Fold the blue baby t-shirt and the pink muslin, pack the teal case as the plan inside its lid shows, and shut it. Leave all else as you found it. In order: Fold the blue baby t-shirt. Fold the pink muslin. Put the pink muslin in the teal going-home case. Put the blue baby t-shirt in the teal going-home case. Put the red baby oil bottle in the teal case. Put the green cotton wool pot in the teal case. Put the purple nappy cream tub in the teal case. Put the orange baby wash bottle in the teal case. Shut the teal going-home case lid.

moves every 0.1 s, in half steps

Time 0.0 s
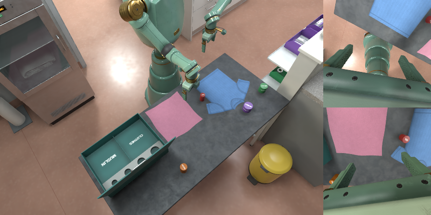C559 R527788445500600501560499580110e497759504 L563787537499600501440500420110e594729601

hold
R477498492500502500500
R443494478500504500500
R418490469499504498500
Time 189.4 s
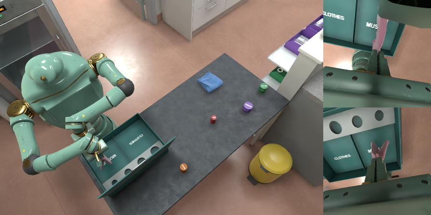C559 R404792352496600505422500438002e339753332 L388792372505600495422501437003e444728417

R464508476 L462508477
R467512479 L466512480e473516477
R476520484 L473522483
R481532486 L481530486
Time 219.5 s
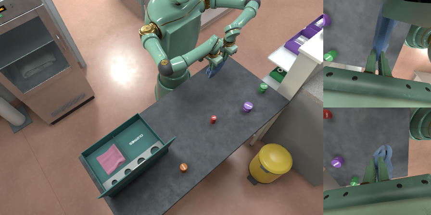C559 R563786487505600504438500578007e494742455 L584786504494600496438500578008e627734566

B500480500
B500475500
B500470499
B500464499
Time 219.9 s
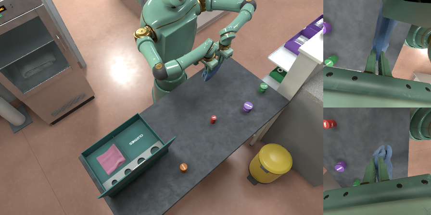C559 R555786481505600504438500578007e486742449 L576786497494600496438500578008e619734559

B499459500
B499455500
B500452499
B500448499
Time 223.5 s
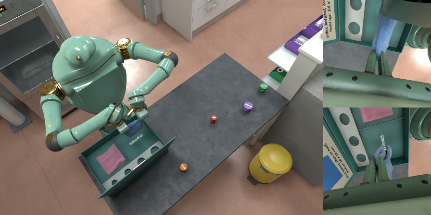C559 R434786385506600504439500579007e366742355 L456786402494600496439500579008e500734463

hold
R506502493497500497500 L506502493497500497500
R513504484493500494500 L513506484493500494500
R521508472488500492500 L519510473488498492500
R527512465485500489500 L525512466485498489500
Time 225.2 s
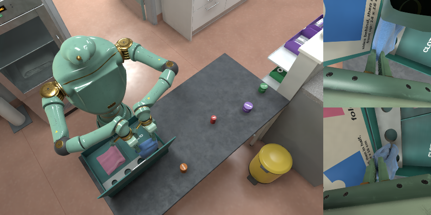C559 R453802362530591473444540572007e368759356 L473802378519591464442540571007e500750460

R504510494 L506508493
hold
hold
hold
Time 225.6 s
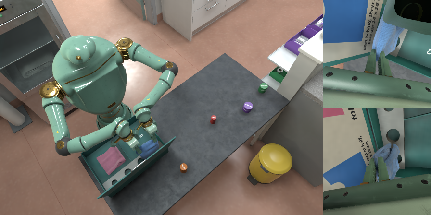C559 R453803361531591471445542572007e368762356 L474803377521591463442542570007e499751460

hold
hold
R498496501
hold
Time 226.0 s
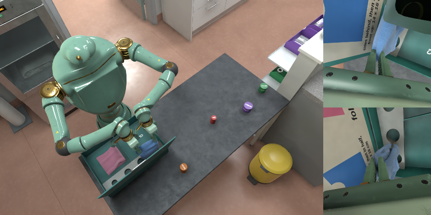C559 R453803361531591471445542572007e368762356 L474803377521591463442542570007e499751460

hold
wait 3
R500500500
R498506501 L499506503499500498500
R499512503497500499500 L499512503
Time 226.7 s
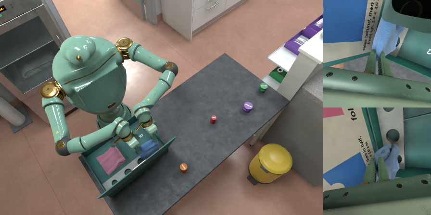C559 R453804361531591471445542572007e367762356 L474804378521590463442542570007e499751460

R499520503497500497500 L499520503497500499500
R497524503 L499524503497500499500
R494526507 L496526506497500499500
R491524510497500499500 L491524510497500497500
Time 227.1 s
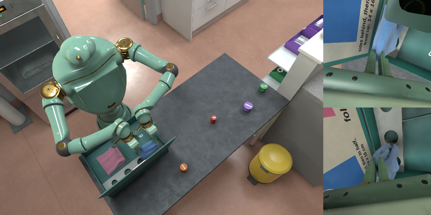C559 R453809362532590470445543572007e366765357 L474809378522590462442544569007e500754460

R488520514497500497500 L488522514
R487520516 L485520517
R486520519 L485520517499500498500
R486520519497500499500 L486520519
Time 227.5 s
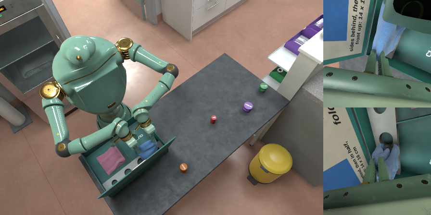C559 R450813365533589469446545571007e365768357 L471814382523589461443545569007e500757461

R486520519 L486520519497500499500
R485520517 L486518519
R485518517499500498500 L486518519497500499500
R484516520 L484518518
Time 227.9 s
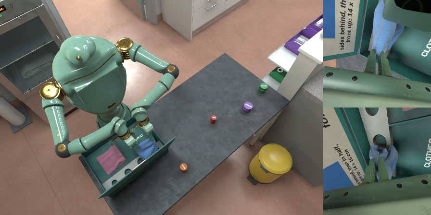C559 R447818369534588468446546571007e363771357 L468818385524588459443547568007e500759463

R482514520497500499500 L482516520499500498500
R483512522 L483512522
R481510523 L483508522
R481508523 L481508523
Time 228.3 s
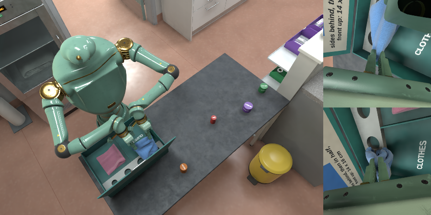C559 R443820373534588467446547570007e361773357 L464820390524588459444547568007e501761463

R481508523 L481508523
R481508523 L481508523
R481508523 L480508524
R481508523 L481508523
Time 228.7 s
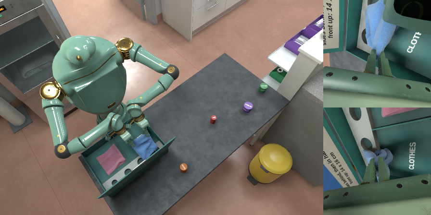C559 R440822378534588467446547570007e360774357 L460822395524588459444547568007e501762464

R486506519 L486506519
R488504514 L490504513
L494502507
R497500503
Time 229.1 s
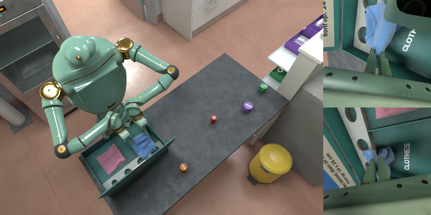C559 R438823380534588467446547570007e360775357 L458823397524588459444547568007e501763464

hold
hold
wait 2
R497502503 L496500506
R491504510502500499500 L492504512501500502500
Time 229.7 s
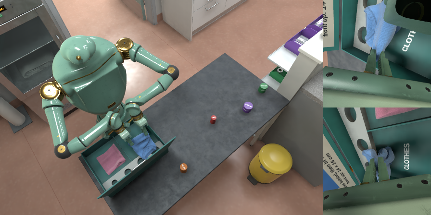C559 R437823381534588467446547570007e360775357 L458823397524588459444547568007e501763464

R485506517503500501500 L488506518503500503500
R483506522503500503500 L482508520
R482508525503500503500 L481508523503500503500
R481510523503500503500 L480510524503500503500
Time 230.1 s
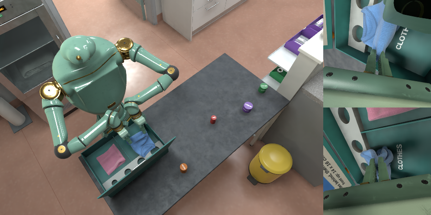C559 R435824384533589469446545571007e359776357 L455825401523589461443545569007e501763464

R481510523503500503500 L482510525503500503500
R481508523503500503500 L481510523503500503500
R481510523504498505500 L481510523506500504500
R481514523507498506500 L481512523506502504500
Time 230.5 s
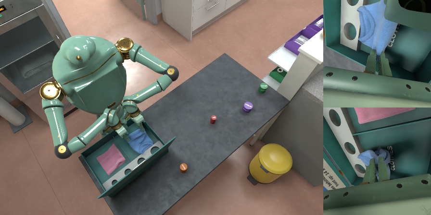C559 R430827389531591472444541572007e359777358 L451827406520591464442541570007e500765464

R483516522509500505500 L482516520507502506500
R484518520509500507500 L484520520509500507500
R484520520509500507500 L484522520509500507500
R484522520508500508500 L484520520509500507500
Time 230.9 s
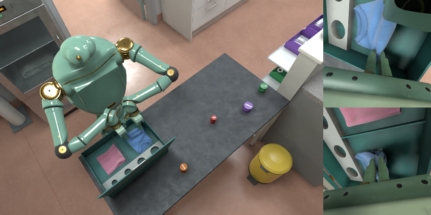C559 R427831394526594478442533574007e358778358 L448831410516594469440534573007e500767464

R482520520509500507500 L485520521509500507500
R484520520509500507500 L484520520510500509500
R484520520510500509500 L484522520510500509500
R486522519510500509500 L484522520509500507500
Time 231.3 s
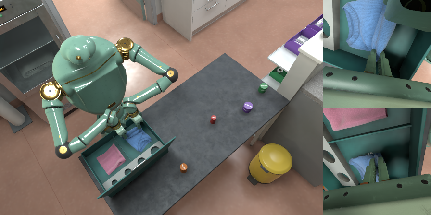C559 R424835398521597485441525576007e358781359 L445836414510597476439525575007e499769465

R486522519509498507500 L486522519509500507500
R485522517509498507500 L485522517509502507500
R486518514507500506500 L488518514507502506500
R491512510504500505500 L491512510504500505500
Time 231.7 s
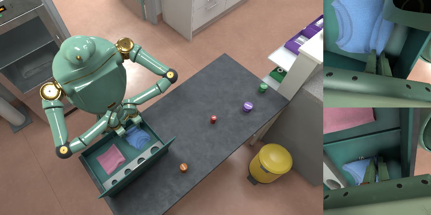C559 R421840401516598491439517577007e357783360 L442840418506598482438518577007e499772465

R496506506 L496506506503500503500
R499502503503500501500
hold
hold
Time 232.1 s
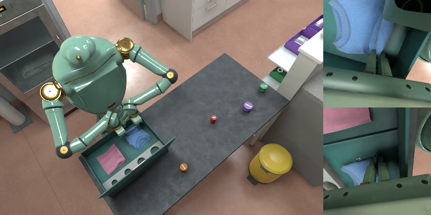C559 R421841402515599492439515578007e357784360 L441841418504598483438516577008e499773466

hold
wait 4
R498500501501500502508 L499500503503500501508
R496502502503500503519 L497502503503500503519
R497500503503500503500 L499502503503500503500
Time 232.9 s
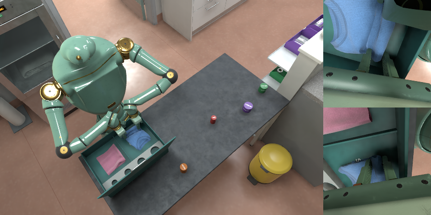C559 R420841402514599494439514578026e357783360 L441841419503599485438514577026e499773466

R499498503503500503504 L499500503503500503503
R499496503504500505500 L497496503506500504500
R497494503507500506500 L497492503507500506500
R495488504507500506500 L495488504507500506500
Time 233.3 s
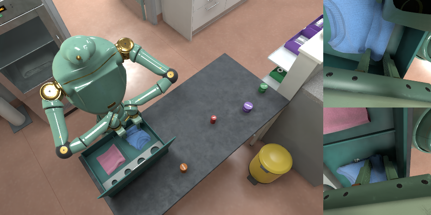C559 R420840403511599497438509578030e357783360 L441841419500599488438510578029e499772466

R496484506507500506500 L496484506507500506500
R494482507506500504500 L494480507506500504500
R494478507506500504500 L495478509506500504500
R494474507 L494474507
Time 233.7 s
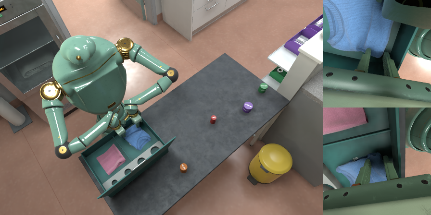C559 R419836404508600502438503578030e358780359 L440836421497600493438503578029e500769465

R494470507503500503500 L496472506503500503500
R496468506503500503500 L495470504503500503500
R500468500503500503503 L498468501503500503503
R504464494 L505464496
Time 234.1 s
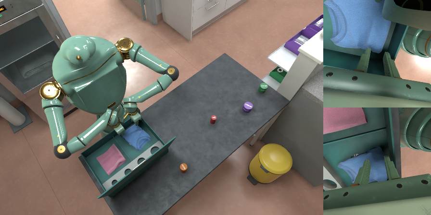C559 R418829404506600504438501578033e359775357 L439830421495600495437501578032e500765464

R509462490501500502506 L509460490503500501508
R515458483 L515456483
R519456477e508474494 L517456478
R513470484 L513470484
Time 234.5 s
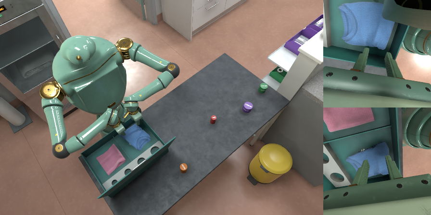C559 R422821401506600504438500578040e361769355 L442821417494600496437500578039e501758464

hold
hold
hold
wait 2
R500500500 L498502501
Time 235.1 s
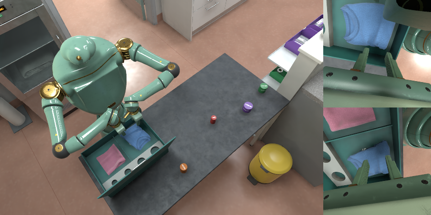C559 R422820400505600504438500578040e361768355 L443820417494600496437500578039e502757464

hold
hold
hold
R497500493498492501500 L508498499499508498503
R496500484496484502503 L519498499498514496505
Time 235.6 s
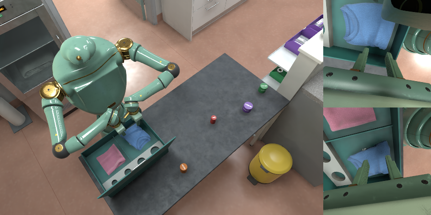C559 R422820400505600504436500577040e361768355 L443821417495600496439500579042e502757464

R495498474494478500500 L532498498499522492500
R495498467492472501500 L539498499498528490503
R493498464490468502500 L542498497500532489500
R493498464489468500503 L542498497500532489503
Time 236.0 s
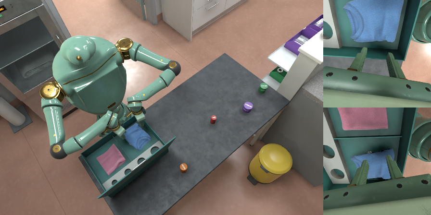C559 R421820394504600500424503565043e358768354 L450820416499600495453504588047e503757467

R493498462489468500500 L542498496498532490500
R493498462490468502500 L542498497498532490503
R495498463490468502500 L542498497500532489500
R495498463490468502503 L544498497500532489503e508510520
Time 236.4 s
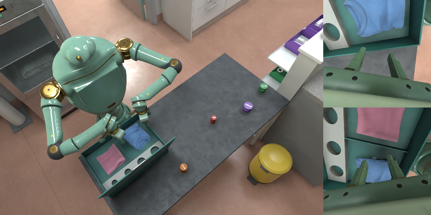C559 R420820385504600493410507543046e354768354 L460820416506600494478507597053e505757471

R493498462490468502500 L544498497500532489500
R493496464489468500500 L542498497498532490503
R495496463489468500500 L542496496498532490500
R496498465490468502503e481512501 L542496496498532490503
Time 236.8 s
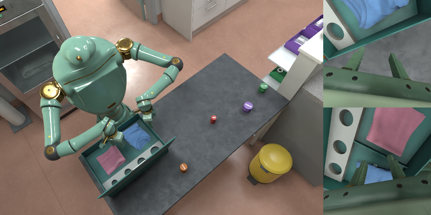C559 R418820378506599488403509523049e350769353 L468820415510599492500508600059e507759476

R495498463490468502500e479514502 L542496496500532489500
R493498464489468500500 L542498497500532489503
R493496464489468500500 L542498497498532490500
R495496463490468502504 L542498496498532490503
